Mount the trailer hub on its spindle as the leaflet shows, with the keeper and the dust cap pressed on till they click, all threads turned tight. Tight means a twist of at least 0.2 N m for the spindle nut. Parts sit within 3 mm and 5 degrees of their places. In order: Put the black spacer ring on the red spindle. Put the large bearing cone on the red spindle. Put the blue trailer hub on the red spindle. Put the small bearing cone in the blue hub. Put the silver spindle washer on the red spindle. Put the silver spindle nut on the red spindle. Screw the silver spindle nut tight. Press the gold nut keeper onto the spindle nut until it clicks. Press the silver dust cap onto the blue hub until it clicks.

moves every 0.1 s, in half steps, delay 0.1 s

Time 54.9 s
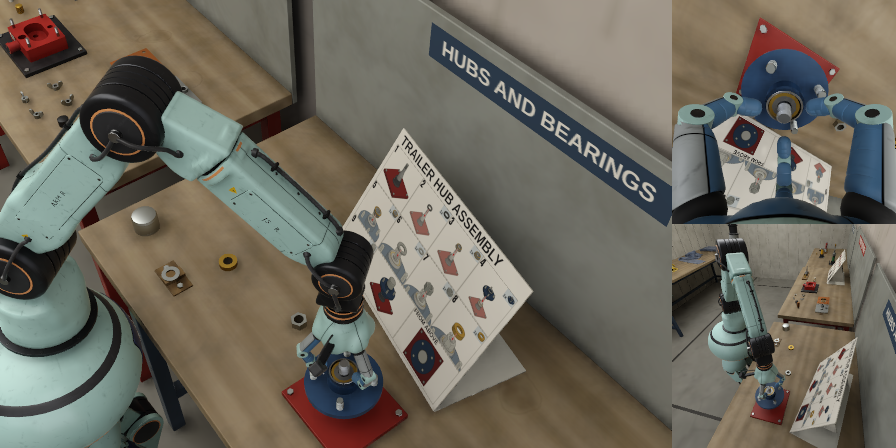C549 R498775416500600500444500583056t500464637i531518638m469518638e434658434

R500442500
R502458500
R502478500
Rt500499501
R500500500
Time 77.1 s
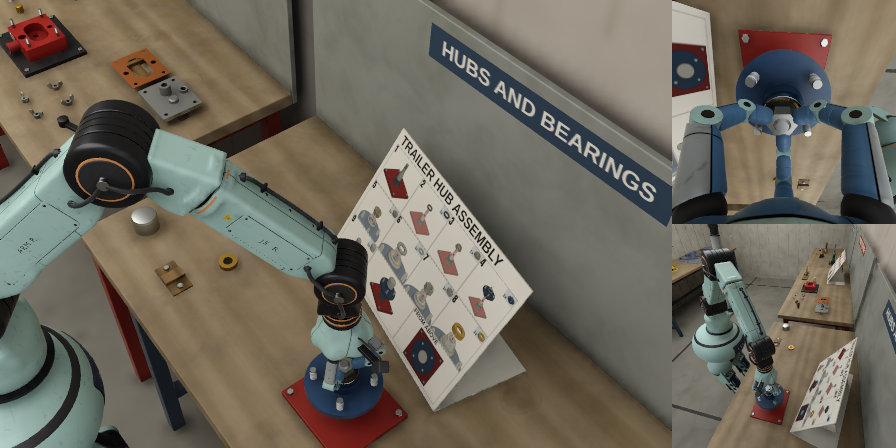C549 R498781416500600500401500485022t500478631i516509632m485508632e429665422

R498502500500492500500t500496500i504502500m497502500
R498502500500474500500t500494501i506504500m493505500
R500500500500450500500t500494501i506504500m493505500
R500500498498422500500t500498501i503503501m495503501
R500500496498398500500t500501500
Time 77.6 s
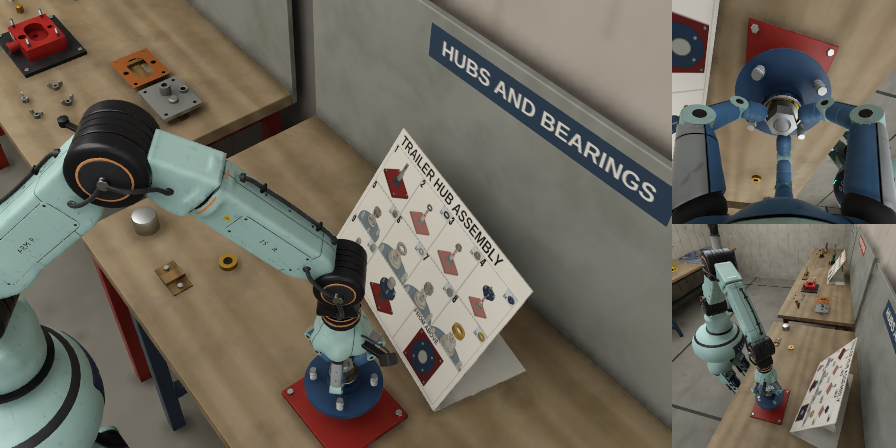C549 R498781416500600500409500458038t500471632i523513632m477513632e429665422

R500500498500386500500t500502500
R502500498500384500500
R502500496500384500500
R502500498500384500500
R502500498498384500500
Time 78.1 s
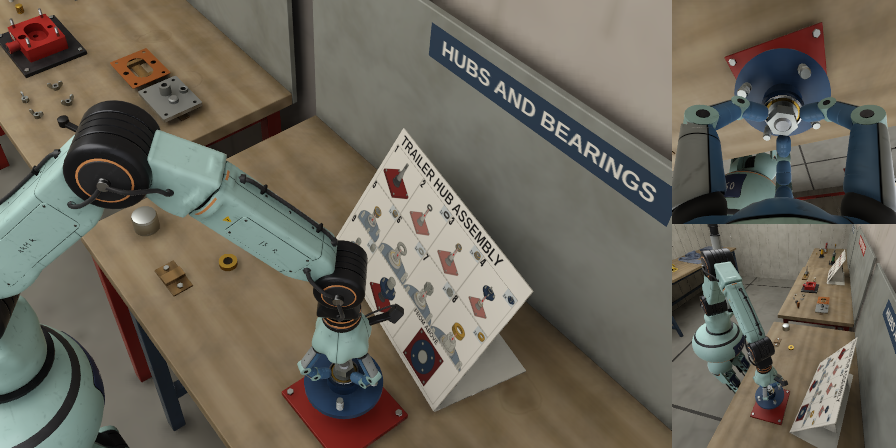C549 R498781415500600500493500400038t500473632i523514633m476513633e429665421

R502500498498386500500
R502500500500384502500
R504500500500384502500
R504500500500386500500
R502500502500384500500
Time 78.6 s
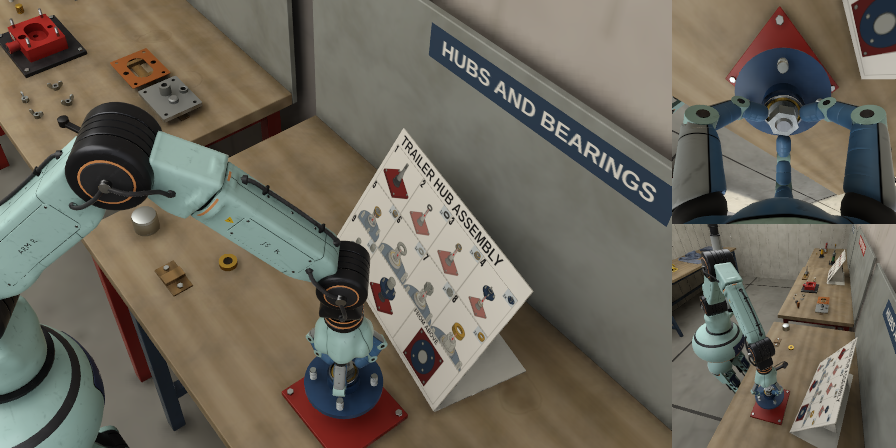C549 R499781415500600500585500448038t500473632i523514633m476513633e430666421

R500500502498384500500
R502500502498384500500
R502500502500386500500
R500502504500386502500
R500502504498384500500
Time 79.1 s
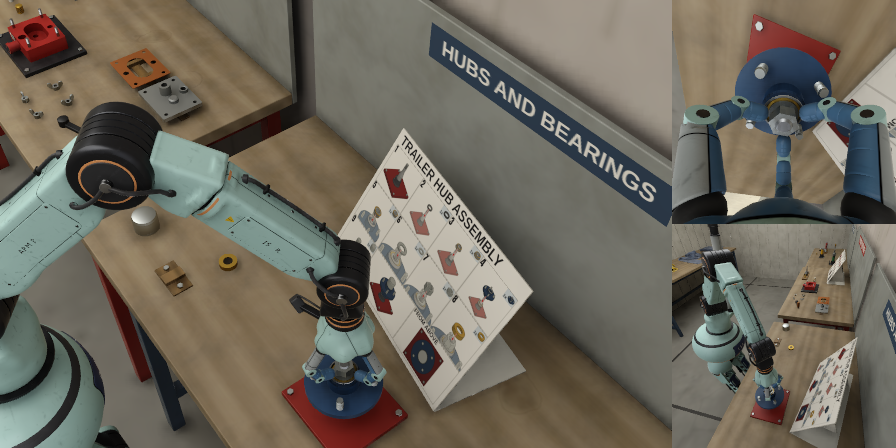C549 R499781416500600500586500551038t500473632i523514633m476513633e430666421

R500500502498382500500
R498498502500384500500
R498500502500384500500
R498500502498384500500
R498500502498388500500
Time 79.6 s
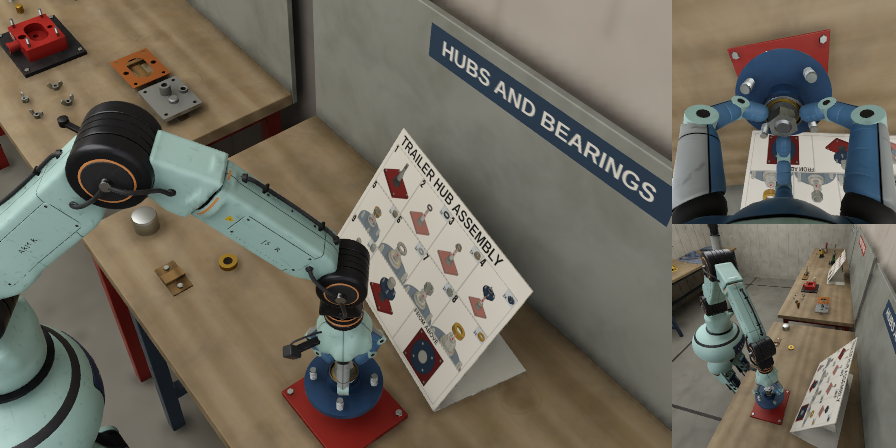C549 R499781416500600500494500600038t500473632i523514633m476513633e430666422

R498500500500412500500
R498500500500436500500
R498500500500466500500
hold
R500500500500498500500
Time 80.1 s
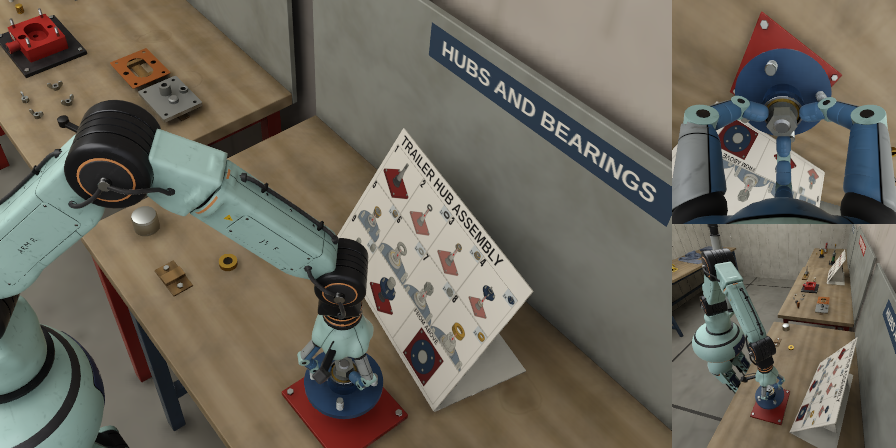C549 R498781417500600500437500578038t500473632i523514633m476513633e429666422

hold
hold
R500500500500502500500t500505500i496497500m505498500
R500500500500504500500
R500500500500504500500t500504500i496497500m505498500
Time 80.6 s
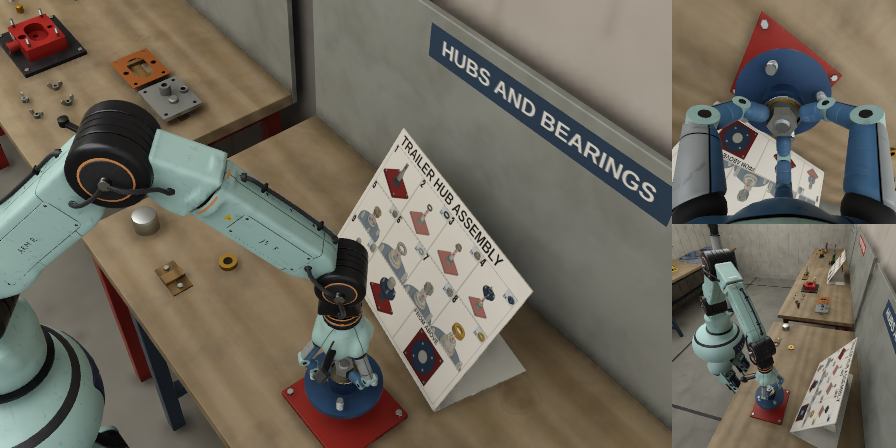C549 R498781417500600500438500578034t500475632i522513633m478512633e429666422

R500500500500508500500t500498500i495497500m505497500
R500500500500526500500t500498500i495497500m505497500
R502500500500548500500i495497500m505497500
R502500500500578500500t500503499i495498497m504497497
R504500498500604500500t500511494i486493489m513492489
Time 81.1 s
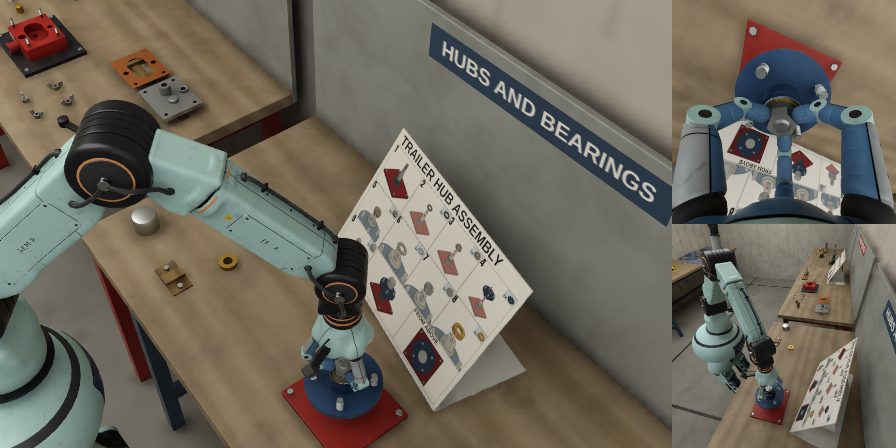C549 R498781417500600500462500592026t500475633i517509634m484510634e429666422

R504502498500614500500t500518489i478488480m521487480
R504500496500616500500t500518489i476487478m524486478
R502498496502616500500
R502498496502616498500i478485479
R502498494500616500500
